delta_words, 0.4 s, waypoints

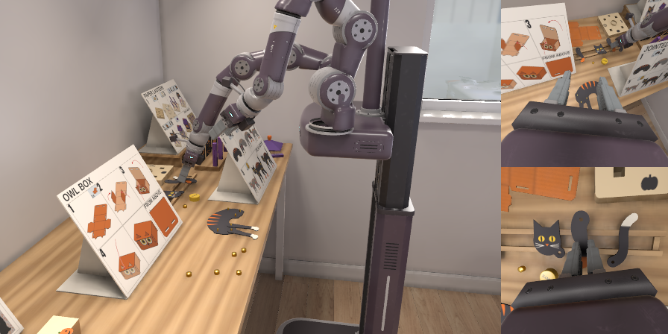R -264 629 1649, -39 92 -1, -2 0 100, 15. L -86 346 1280, -59 67 45, 61 0 79, 50. Base. Camera 1478, 0 33 94, 100 0 0

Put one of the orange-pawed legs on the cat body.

R right 4 up 148 tipaway 0 close 15 L right 0 B500500500
